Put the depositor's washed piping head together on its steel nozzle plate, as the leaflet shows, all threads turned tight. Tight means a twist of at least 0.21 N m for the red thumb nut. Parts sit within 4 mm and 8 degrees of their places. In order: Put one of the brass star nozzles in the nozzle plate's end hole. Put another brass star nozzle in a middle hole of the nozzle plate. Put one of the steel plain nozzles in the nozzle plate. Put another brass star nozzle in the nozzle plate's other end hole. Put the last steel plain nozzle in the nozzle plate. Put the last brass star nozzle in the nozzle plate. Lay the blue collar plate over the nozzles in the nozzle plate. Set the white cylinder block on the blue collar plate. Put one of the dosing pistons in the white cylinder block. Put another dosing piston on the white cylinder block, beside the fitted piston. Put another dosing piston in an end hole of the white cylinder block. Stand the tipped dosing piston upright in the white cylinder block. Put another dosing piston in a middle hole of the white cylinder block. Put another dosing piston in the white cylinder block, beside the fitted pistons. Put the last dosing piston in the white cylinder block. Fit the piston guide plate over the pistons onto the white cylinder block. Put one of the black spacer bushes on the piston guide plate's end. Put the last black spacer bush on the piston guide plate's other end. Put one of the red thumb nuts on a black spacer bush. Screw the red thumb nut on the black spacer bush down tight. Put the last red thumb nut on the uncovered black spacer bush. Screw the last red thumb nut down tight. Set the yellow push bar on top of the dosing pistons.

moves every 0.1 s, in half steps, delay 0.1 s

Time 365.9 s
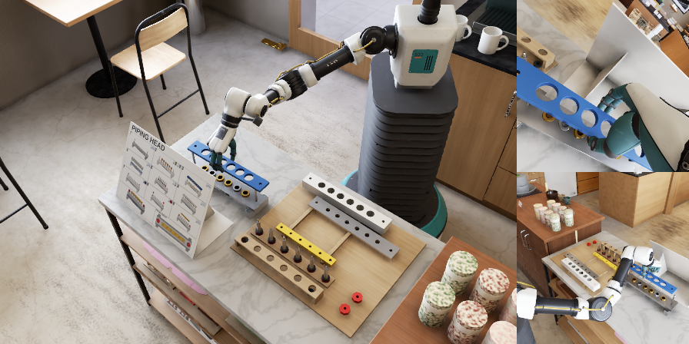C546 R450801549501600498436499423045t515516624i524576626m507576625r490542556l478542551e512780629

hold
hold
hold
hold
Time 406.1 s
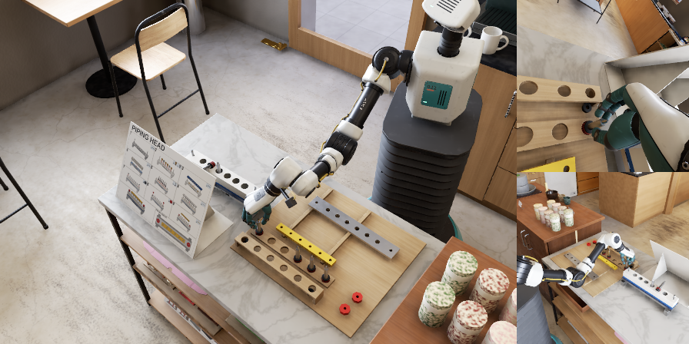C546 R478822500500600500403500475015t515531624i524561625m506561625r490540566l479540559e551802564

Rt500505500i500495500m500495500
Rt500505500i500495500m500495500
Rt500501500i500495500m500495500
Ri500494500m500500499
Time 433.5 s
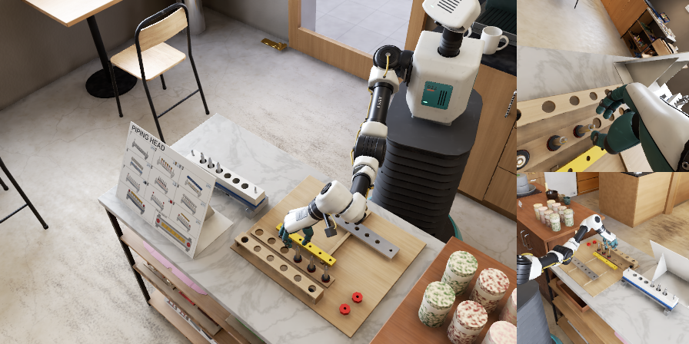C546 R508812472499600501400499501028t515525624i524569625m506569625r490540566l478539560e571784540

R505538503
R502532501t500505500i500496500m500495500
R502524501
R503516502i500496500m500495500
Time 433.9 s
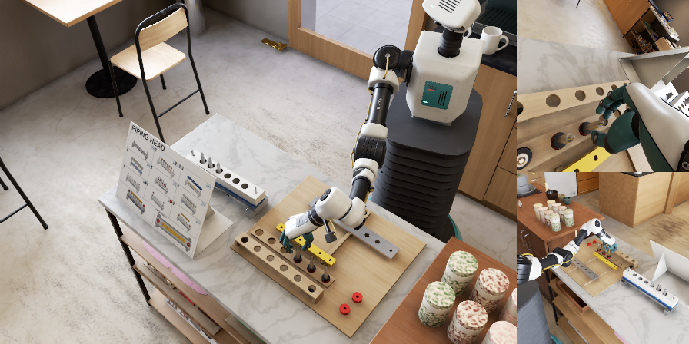C546 R508820472500600500400500501024t515527624i524567625m506566625r490540566l478539560e572787542

R503506502t500504500i500496500m500495500
Rt500504500i500496500m500495500
Rt500504500i500496500m500495500
Rt500504500i500496500m500495500
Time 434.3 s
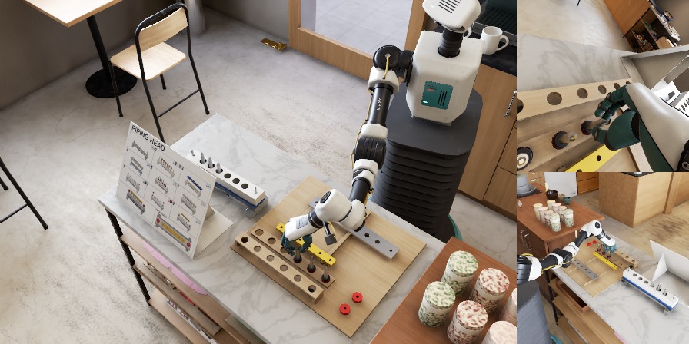C546 R508822472500600500400500501013t515532624i524562625m506560625r490540566l478539560e572788542

Rt500504500i500496500m500495500
Rt500504500i500495500m500495500
Rt500499500i500495500m500495500
Rt500501500i500498500m500499500
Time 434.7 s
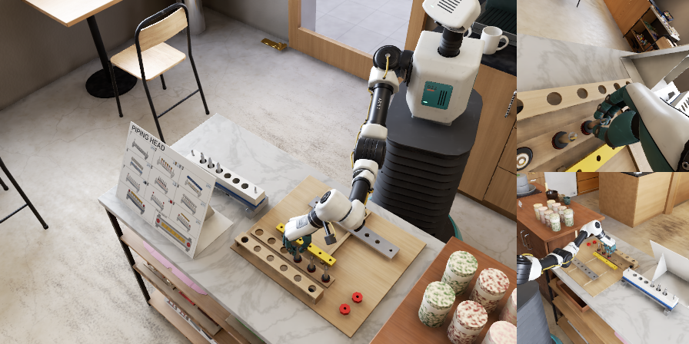C546 R508822472500600500400500501006t515535625i524557626m506555626r490540566l478539560e572788542

Rt500507498i499499499m500498498l501500499
Rt501513497i499499499m500498498r500500497l501500497
R503488502t501514495i499497498m500496497
R503478502t501511496i499495498m500495497r500500497
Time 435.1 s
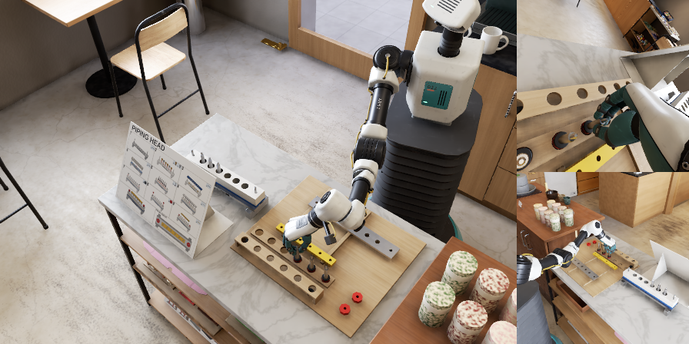C546 R508822472500600500400500501004t515537625i524558626m506555625r490540564l479539558e572788542

R502468501i499493498m500493498r500500497l501501497
R502460501m500494498
R503454502r500500497
R503452502r500500497l500500498
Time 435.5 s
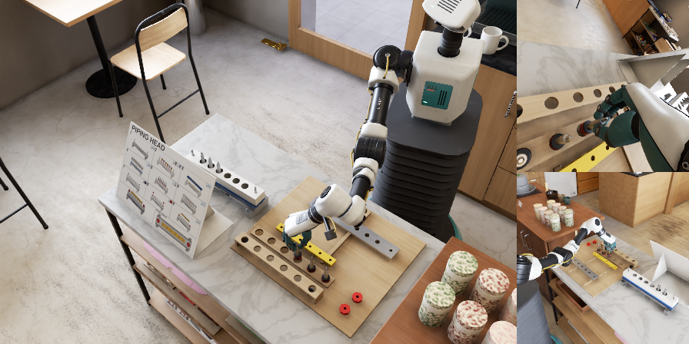C546 R508815472500600500400500501003t515537624i524557625m507554626r490540561l479540555e571786541

R504466500
Rt501511497r500501497l500500498
R503496502
R502496501
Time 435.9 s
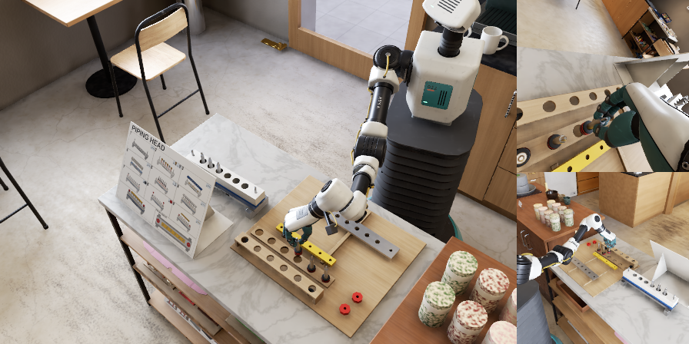C546 R508811472500600500400500501003t515537624i524557625m507554626r490541558l479540553e571784540

R498494506r499501499l500501499
R484486525498498499500
R465478551498496499500
R448470574499494502500r500501499l500501499
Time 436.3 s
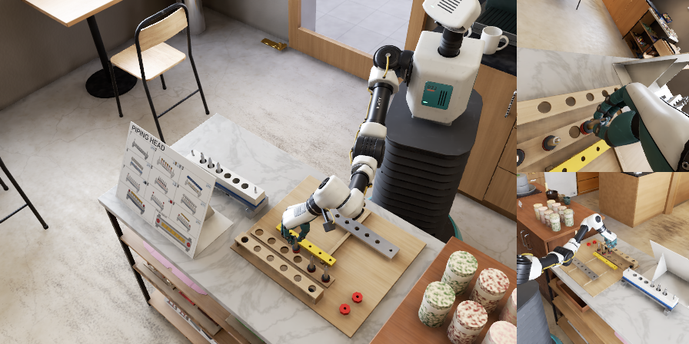C546 R506809475500600499400500500003t515537624i524557625m507554626r490542557l479541552e570786541

R441466586499492502500
R437466588498492499500
R436466590498492499500
R436466590500492500500
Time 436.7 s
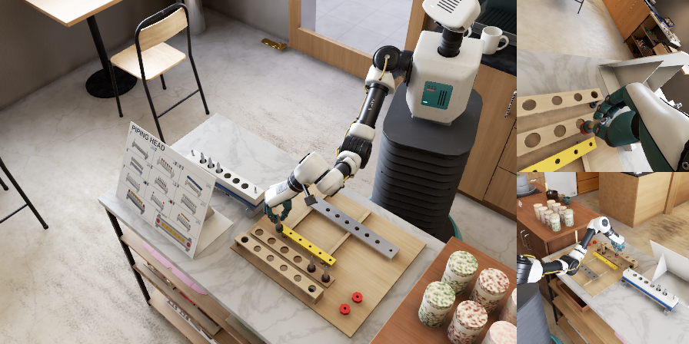C546 R493803493500600498400500494003t515537624i524557625m507554626r490542556l478542551e561794550

R438468591499494502500
R438470591499494502500
R436472590500492500500
R435476591500492500500
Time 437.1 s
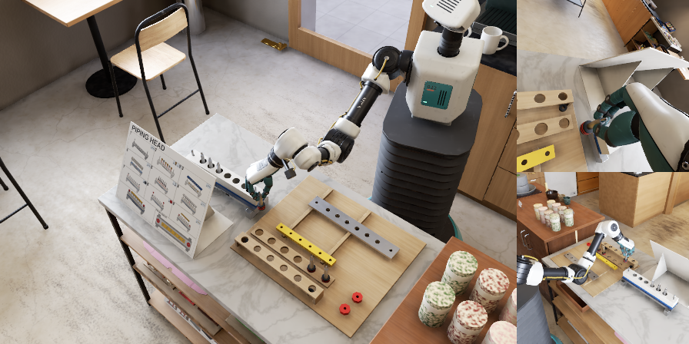C546 R479798512499600497401499489003t515537624i524557625m507554626r490542556l478542551e547797562

R434482593497492501500
R434488593497492501500
R435492591499494502500
R436494590499494502500
